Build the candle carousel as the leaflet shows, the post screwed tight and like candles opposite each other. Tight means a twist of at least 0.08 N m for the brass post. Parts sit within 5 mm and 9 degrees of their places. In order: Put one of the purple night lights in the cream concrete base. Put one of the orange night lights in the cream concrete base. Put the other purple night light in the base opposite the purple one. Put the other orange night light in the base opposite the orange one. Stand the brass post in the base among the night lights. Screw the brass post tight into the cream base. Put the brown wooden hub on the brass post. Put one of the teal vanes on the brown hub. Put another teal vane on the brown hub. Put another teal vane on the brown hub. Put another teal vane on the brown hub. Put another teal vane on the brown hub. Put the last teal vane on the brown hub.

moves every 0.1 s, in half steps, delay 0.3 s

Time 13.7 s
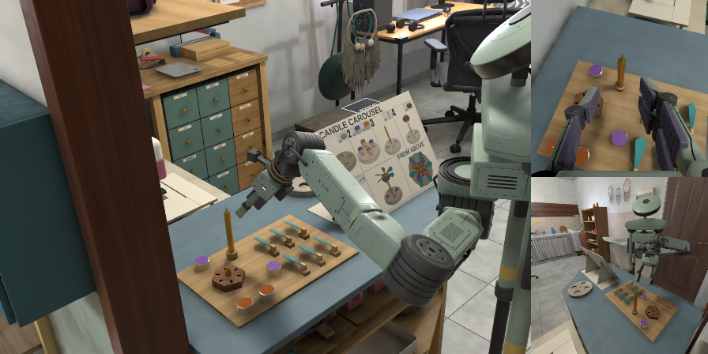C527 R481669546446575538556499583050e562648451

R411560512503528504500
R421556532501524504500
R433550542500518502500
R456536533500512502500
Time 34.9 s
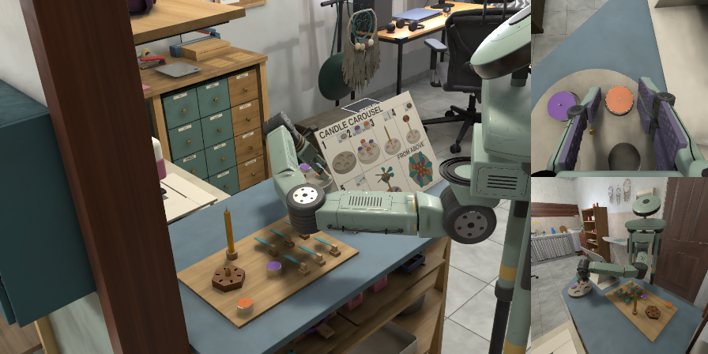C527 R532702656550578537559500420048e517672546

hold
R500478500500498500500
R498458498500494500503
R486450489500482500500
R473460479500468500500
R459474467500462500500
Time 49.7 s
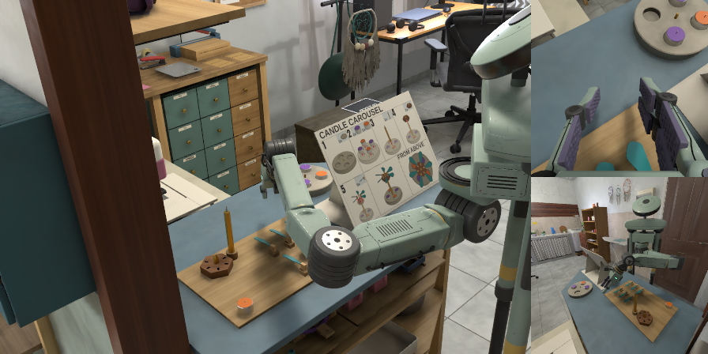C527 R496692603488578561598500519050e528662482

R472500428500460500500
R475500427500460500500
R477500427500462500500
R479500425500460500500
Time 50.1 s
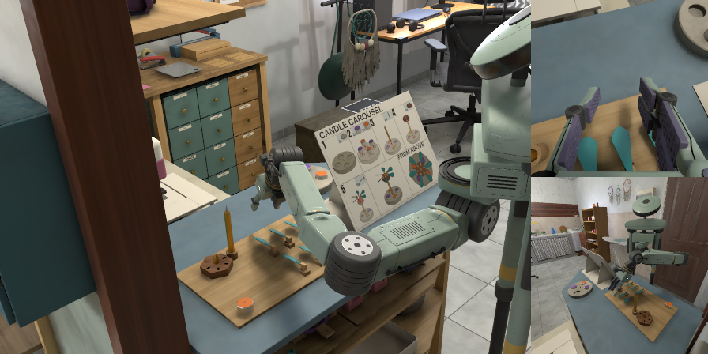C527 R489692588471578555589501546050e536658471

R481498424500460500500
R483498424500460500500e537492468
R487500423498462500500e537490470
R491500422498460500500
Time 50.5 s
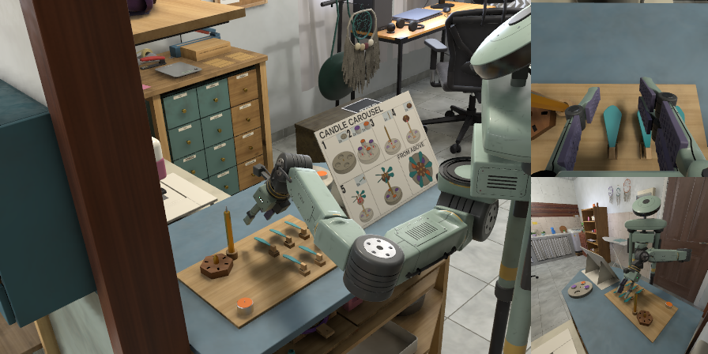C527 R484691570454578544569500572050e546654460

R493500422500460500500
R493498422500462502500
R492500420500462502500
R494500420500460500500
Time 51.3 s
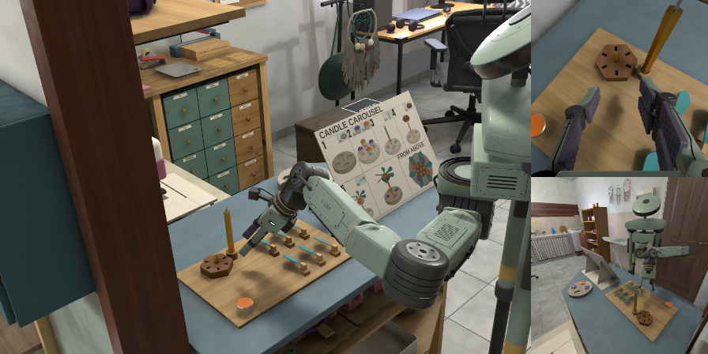C527 R481691539438577515523500597050e560650451

R497500421500462500500
R497500423500462500500
R496502429500464500500
R495508436500468500500
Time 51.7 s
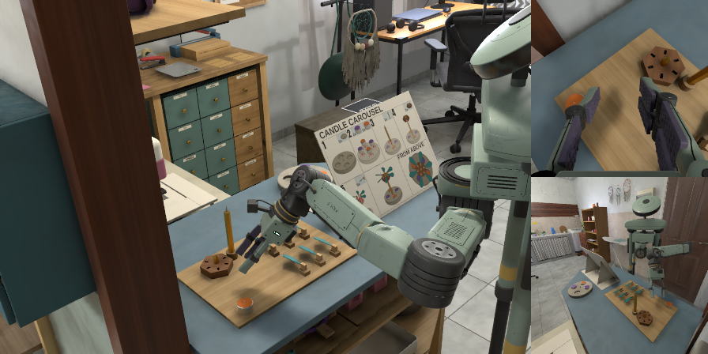C527 R480691521436577495492500600050e568647448

R497512454500476500500
R499514472500486500500
R500512488498494500500
R499508496
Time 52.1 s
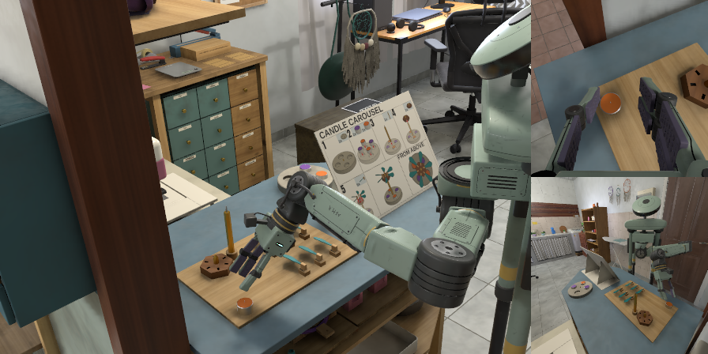C527 R479692508439577481470499595050e571647447

R500504502
hold
hold
hold
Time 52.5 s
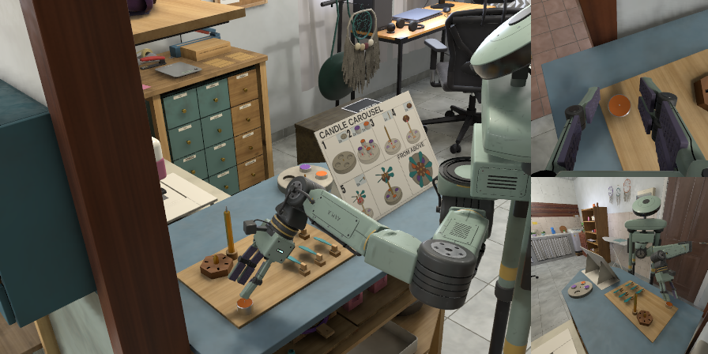C527 R479694506439576479467500594050e571647446

R502512500
R502524500500498500500
R502536500
R500540502
R502536502
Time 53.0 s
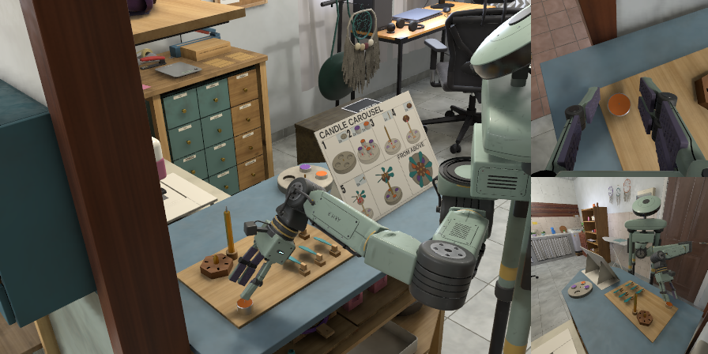C527 R479696506439576479467500594050e570648446

R502528500
R500514500
R500506500
hold
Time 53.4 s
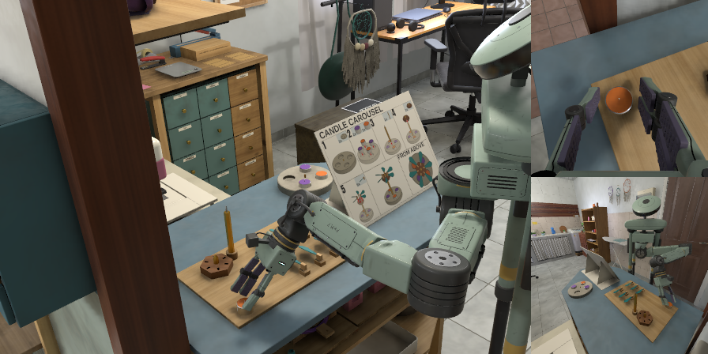C527 R480704506439576478466500594050e569652446

R500500500500500500474
hold
hold
hold
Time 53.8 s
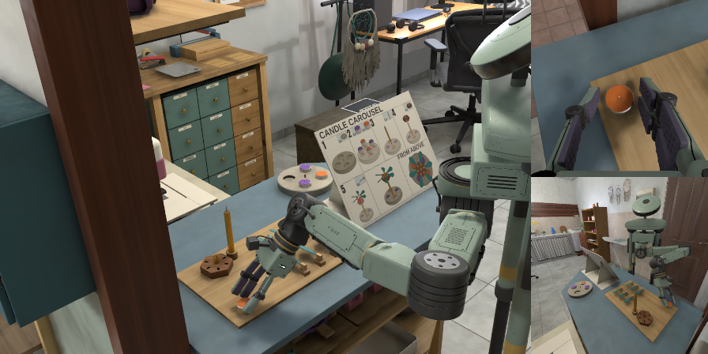C527 R480705506439576478466500594048e569652446

hold
hold
hold
hold
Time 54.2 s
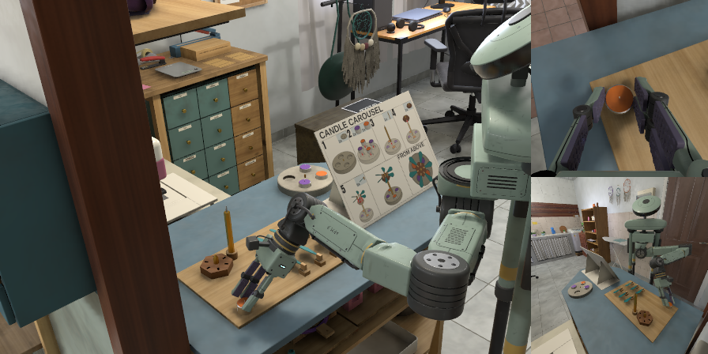C527 R480705506439576478466500594037e569652446

hold
hold
R500480500500504500500e508482500
R501460504500508500500
R502454532500520500500
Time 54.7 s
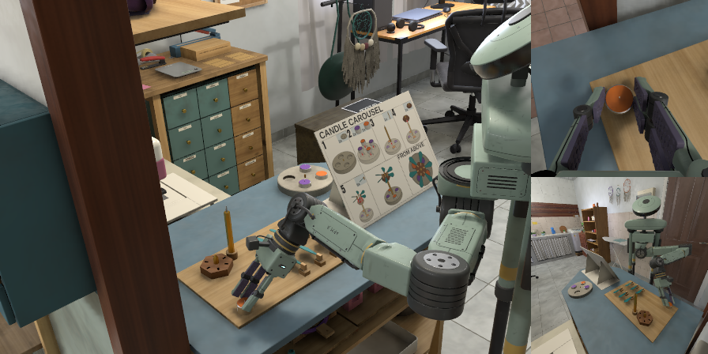C527 R480705506439576478466500594036e569652446

R504466562500530500500
R504478585500536500500
R505486597502540500500
R506492601502540500500
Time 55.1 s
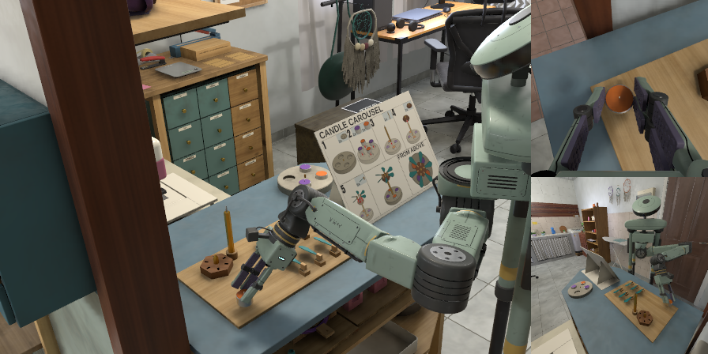C527 R480697510437576484476500597036e570648446

R506492603500540500500
R508492600500540500500
R508492600500540500500
R508494600502540500500
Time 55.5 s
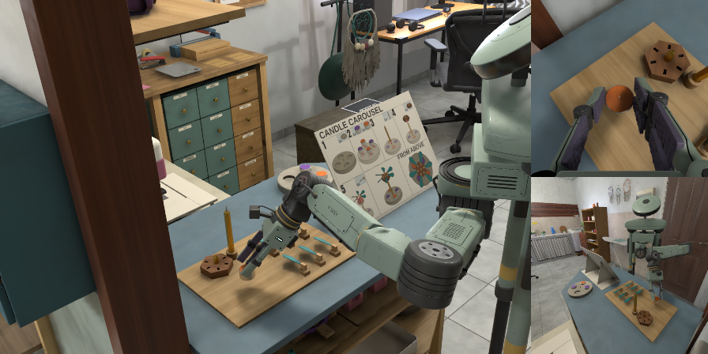C527 R481695530436577502503500600036e562649450

R508494600502540500500
R510492602502542502500e458500533
R512492600502540502500e456500537
R511492598500540500500
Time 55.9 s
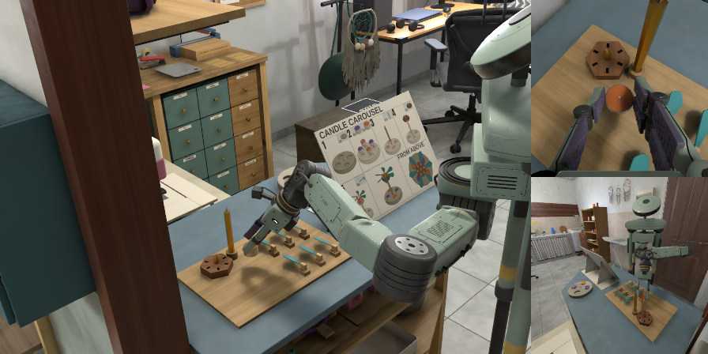C527 R482693549438577518528500596036e555649455

R513494597500540500500
R515494599502540500500
R520494600502540500500
R519492598500540500500
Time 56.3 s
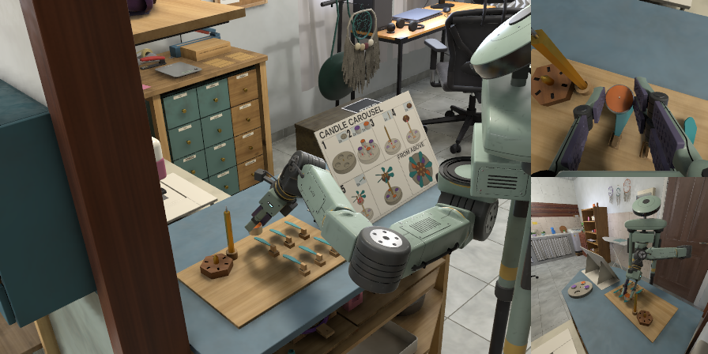C527 R484692570446577535554500584036e545649463

R521492596500538502500
R521492596502538502500
R523492597502540500500
R525494597500540500500
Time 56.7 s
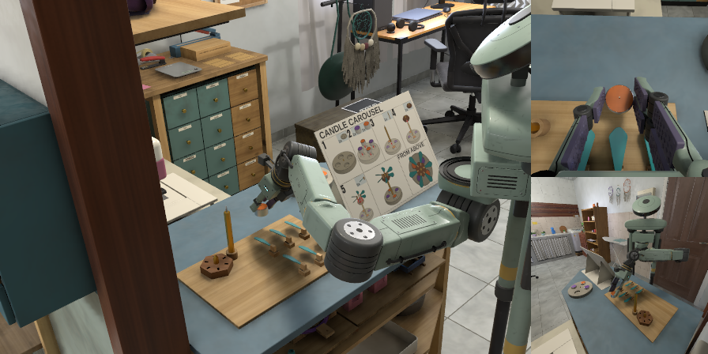C527 R488691591459577549576500565036e535651473

R527492597500540500500
R529492594502538502500
R529492596502540500500
R529494594502538500500
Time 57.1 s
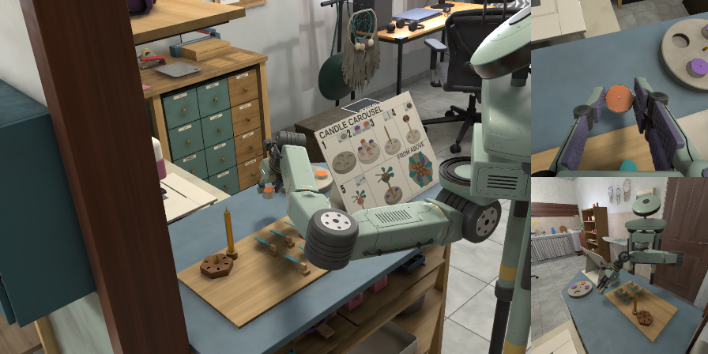C527 R493689614476577559593500537036e524654491

R529494596500540500500
R529494596500540502500
R526498593502538502500
R524514583502534500500
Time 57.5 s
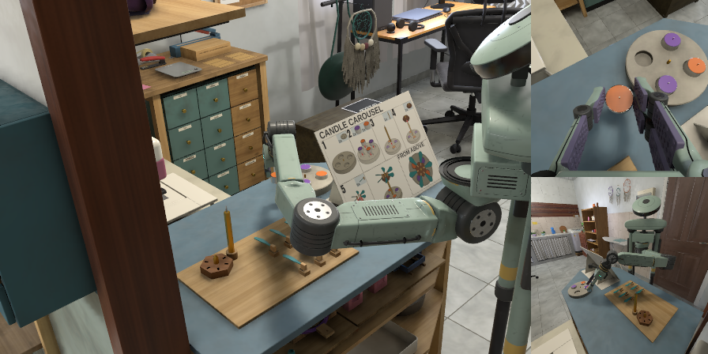C527 R499687634494576564600499510036e518658509

R520530569500528500500
R513536546500518500500
R506532519500508502500
R501522504
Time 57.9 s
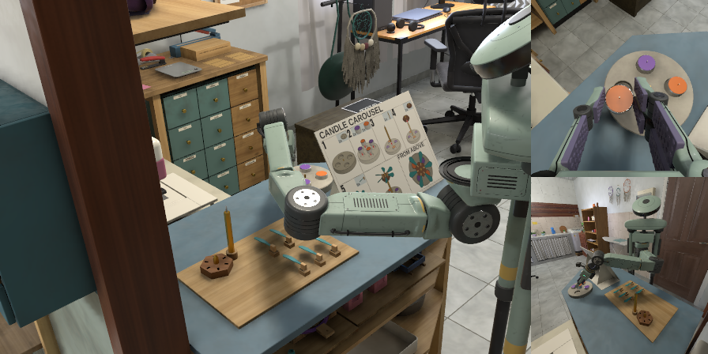C527 R505689652512576563598499483036e516663529

R500512500
hold
R500500498
hold
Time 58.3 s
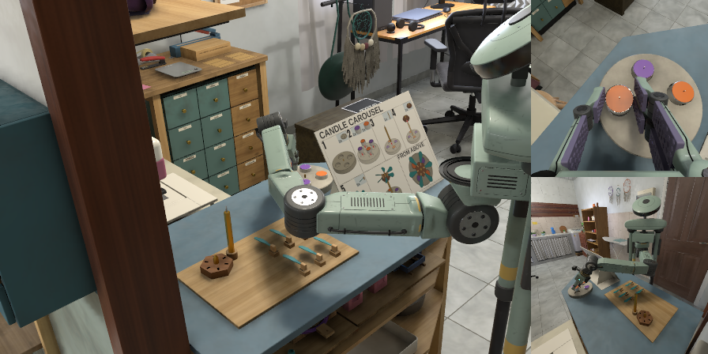C527 R506695657515576563597500477036e515665531

hold
R500512502
R500524502500500498500
R500530502
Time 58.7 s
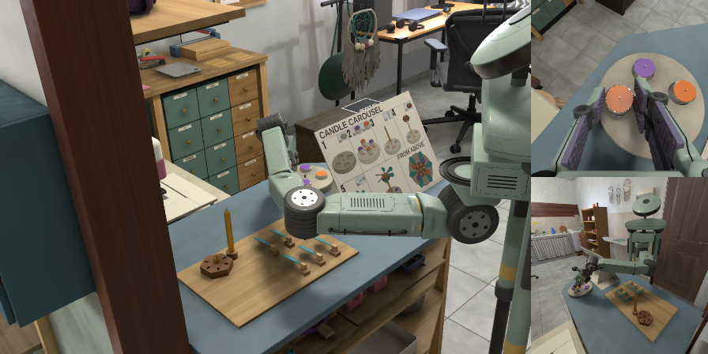C527 R506695656515576563597500477036e515665531

R500526500
R502520500
R500514500
R500512500
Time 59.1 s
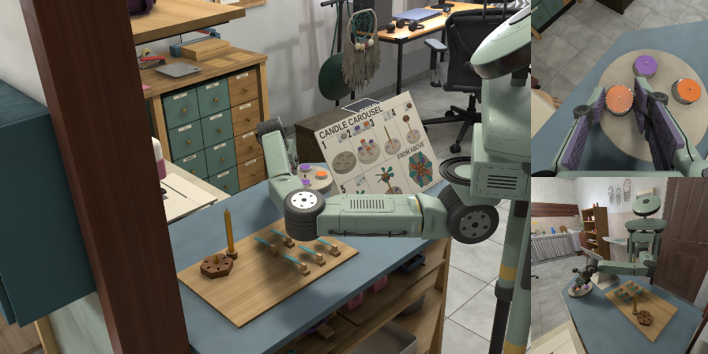C527 R506700657516576563597499477036e515668531

R500504502
hold
hold
R500500500500500500511
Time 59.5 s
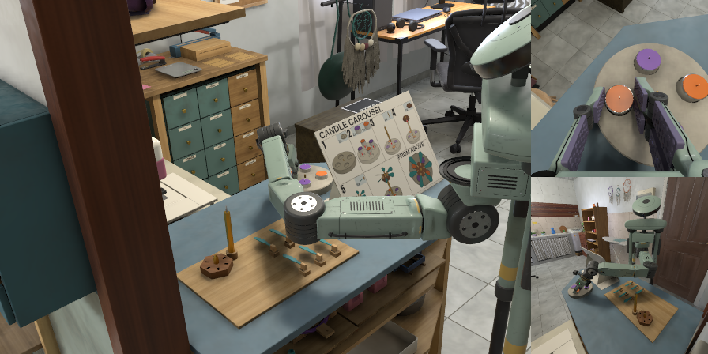C527 R506702657516577562597499477036e515669531

hold
hold
hold
hold
hold
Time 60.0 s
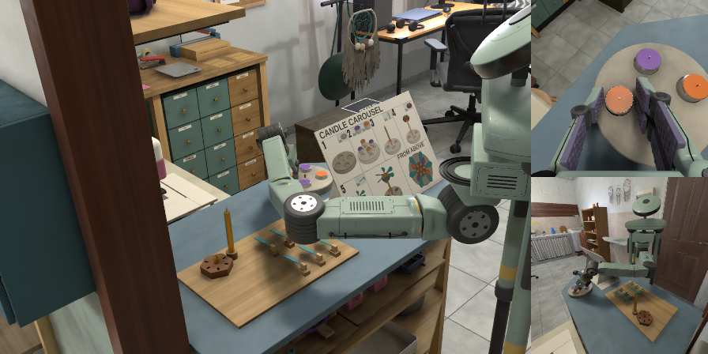C527 R506702657515577562597499477047e515669531

R500480500500498498500
R500458498498494498483
R496446480495484495500
R492450461492472491500
R486462442490466490500
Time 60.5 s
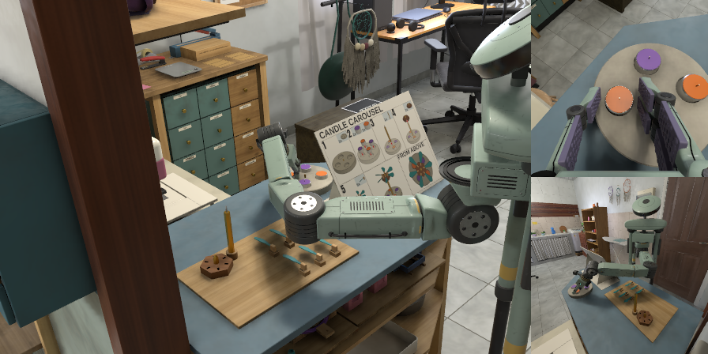C527 R506701657516577562597499477048e515669531

R486472431487464488500
R486480427487464488500
R485480423487462488500
R485480423487462488500
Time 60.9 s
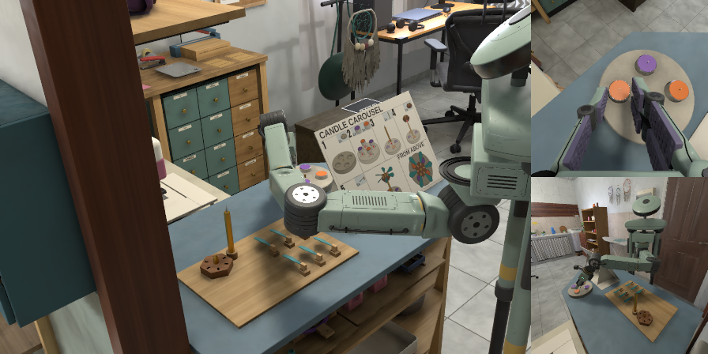C527 R504691649508579561600493495031e516660525

R487480425487464488500
R485482425487466488500
R485480423487464488500
R485480425487464488500
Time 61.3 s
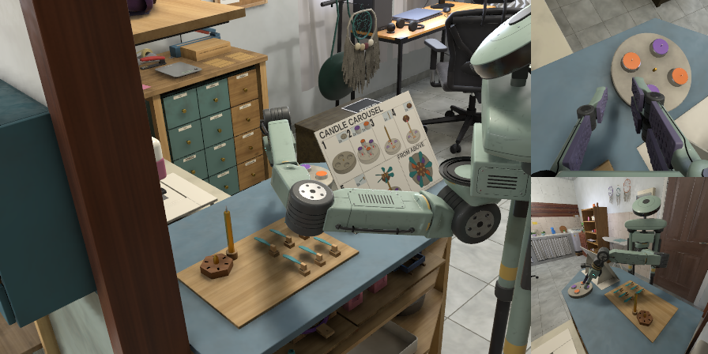C527 R501687634499584555596485523031e518651512

R488482427488464490500
R485482425487464488500
R485480425487464488500e523472463
R483480426487464488500e522472469
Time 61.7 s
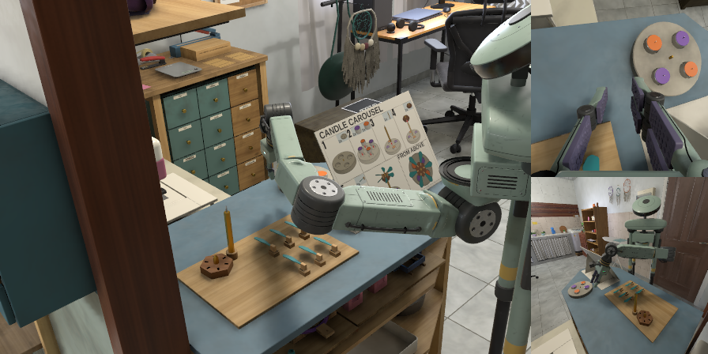C527 R499682618493588547585481548031e522643502

R483480426487462488500e517486472
R479480427486462489500e510498478
R476482429487464488500e511494482
R470482430487464488500e511490486
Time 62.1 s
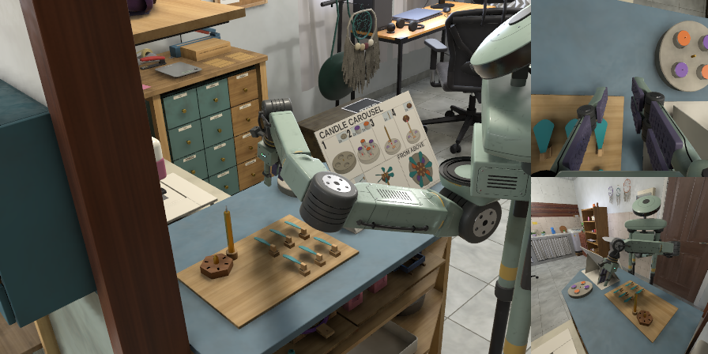C527 R496679602490592537568480570031e527637494

R468482433487464488500e504502491
R465482436487462488500e502500498
R462482440488464490500e504486501
R458482441486464491500
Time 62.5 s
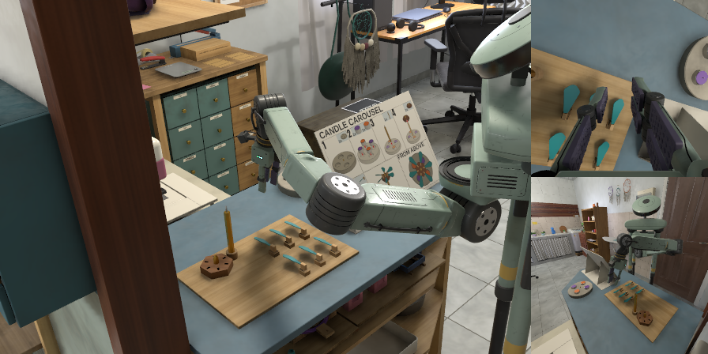C527 R491674587489596526545482587031e530636489

R454482444486464489500
R446482445487462488500
R445482448488464490500
R450486451488466490500
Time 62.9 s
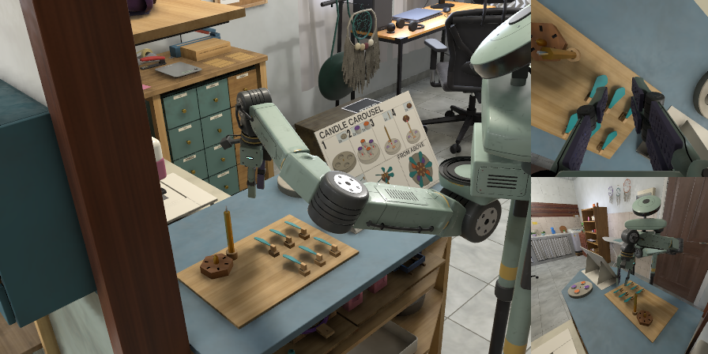C527 R482670573492599513516488598031e531633490

R455490456488470492500
R468500470493478495500
R478506482495486497500
R488510490
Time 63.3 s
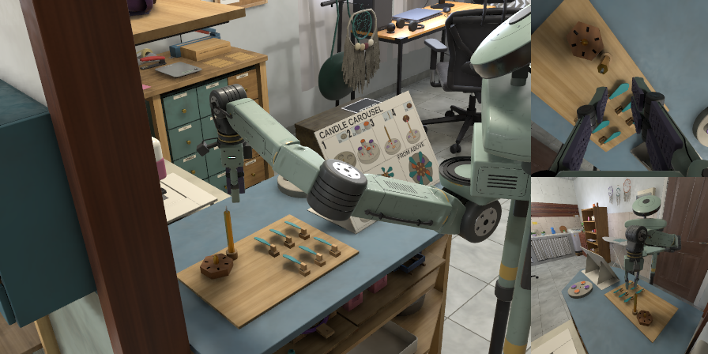C527 R472667563497600505492495600031e531630494

R495508497498498500500
hold
hold
hold
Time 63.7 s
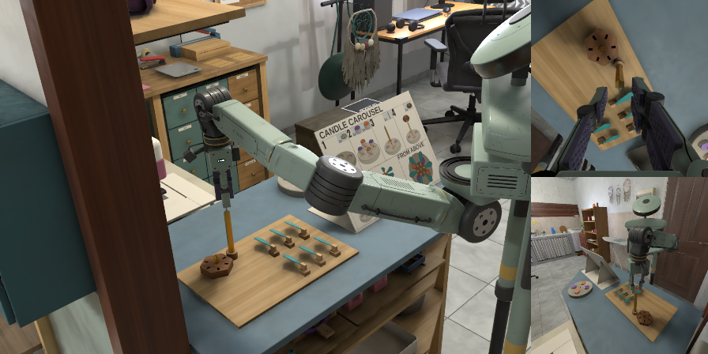C527 R467668558500600501480499598031e529630497

R500518502
R500536502
R500552500498498500500
R500554500
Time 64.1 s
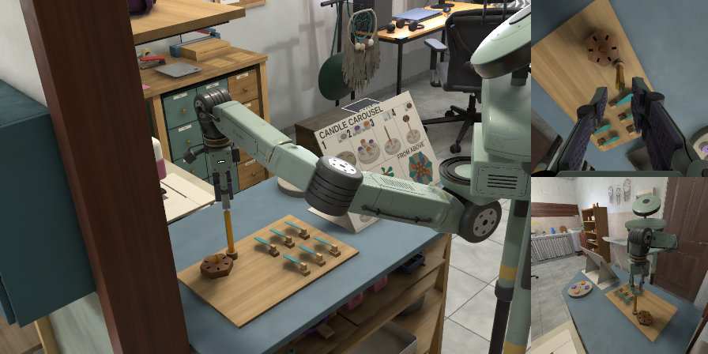C527 R467668558500600501480499598031e530630497

R500550502500500500500
R500538502
R500524500
hold
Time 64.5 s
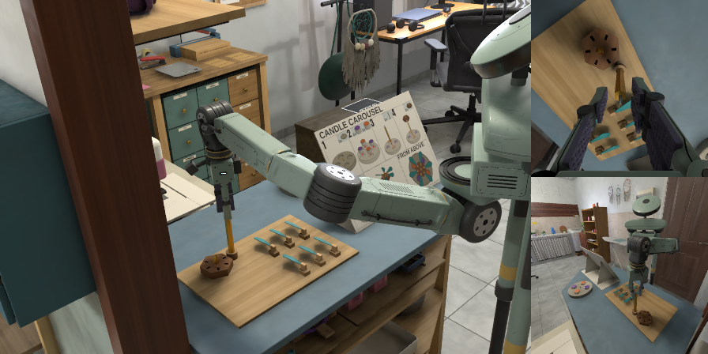C527 R467678558500600500479500598031e528635494

hold
R500500500500500500470
R500500500
hold
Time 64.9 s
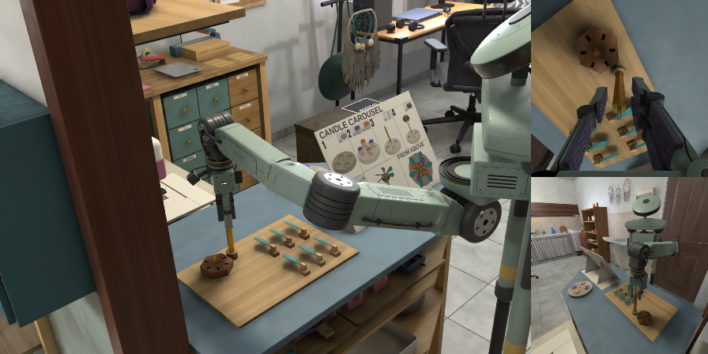C527 R467683558500600500480500598031e528636493

hold
hold
hold
hold
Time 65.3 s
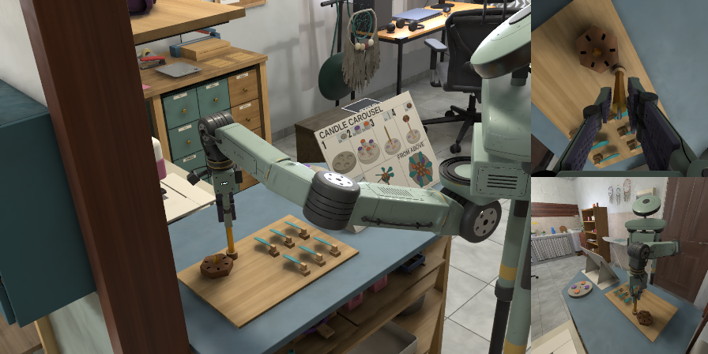C527 R467683558500600500480500598014e528636493

hold
hold
hold
R500482500
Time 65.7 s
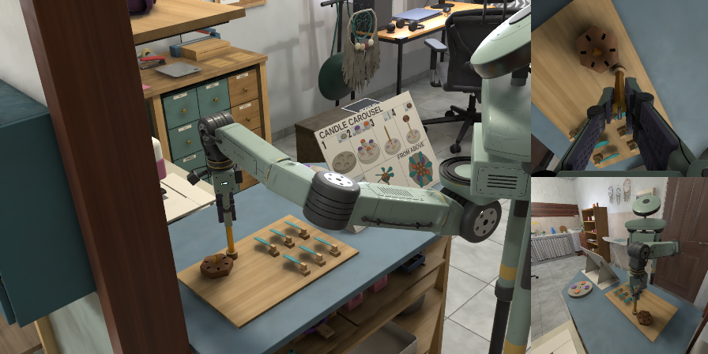C527 R467683558500600500480500598013e528636493

R500462502
R506444511500496500500
R515442524500490500500
R530456557500486500500
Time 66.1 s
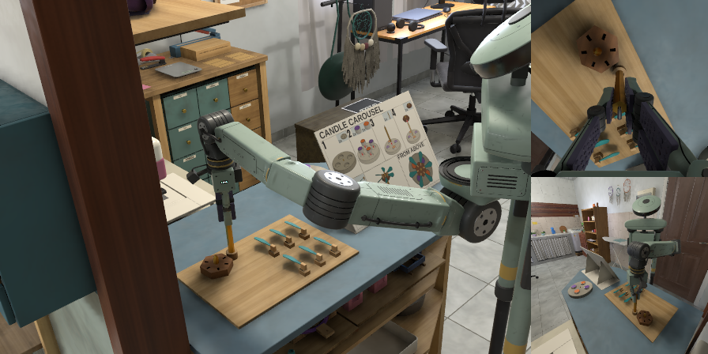C527 R467679559500600500480500598013e528634494

R543478583500482500500
R553492602500480500500
R554496599500480500500
R555498601500480500500
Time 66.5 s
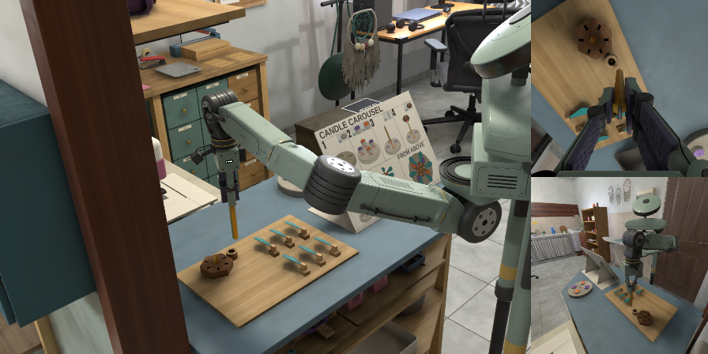C527 R471671567500600500472500596013e529630498

R552500600502480500500e485508558
R555500601502478500500e480520565
R554500599500478500500e487512570
R554498599500480500500
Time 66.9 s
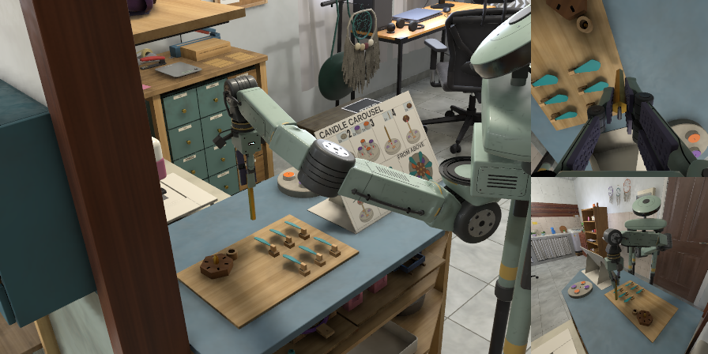C527 R484670591500600500457500590013e526627513

R555498603502480500500
R553498602502480500500
R555498601500480500500
R555498601500480502500
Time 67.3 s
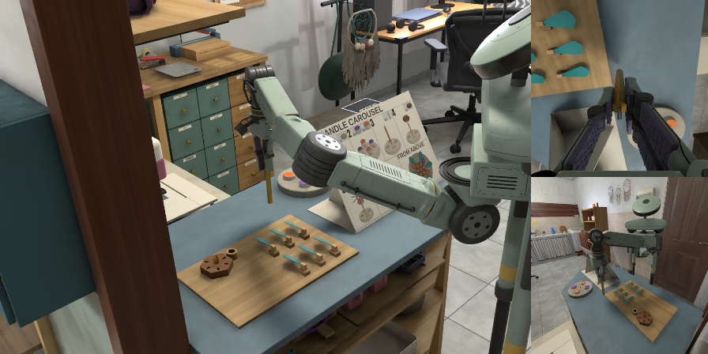C527 R495670612500600500443500582013e525628528

R552498600502480502500
R552500600502480500500
R552500600500480500500
R551502594500482502500
